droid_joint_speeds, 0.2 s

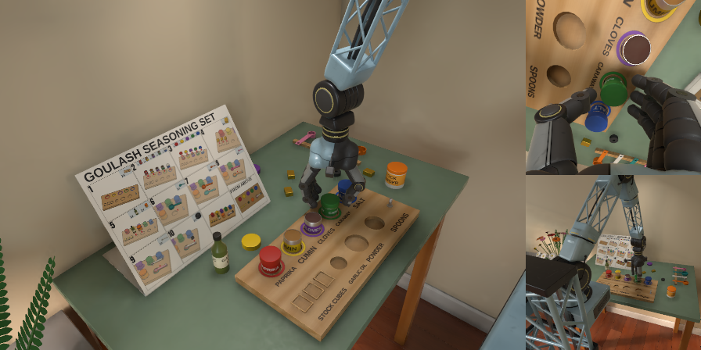R joints 14 39 2 119 -4 22 -36, 607 -116 77, 0 0 -100, 88 47 0, 58, tips 0 -41 176, 30 39 178, 0 40 178, -30 39 178. Torso joints 645. Camera 166 518 686, 60 -55 -58, -70 -72 -5

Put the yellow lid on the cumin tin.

[-0.12, -0.17, -0.05, -0.01, 0.11, 0.18, 0.23, 0.62, 0.000, 0.000, 0.000, 0.000, 0.006, 0.000, 0.000, 0.000, 0.000, 0.000, 0.000, 0.000, -0.001]
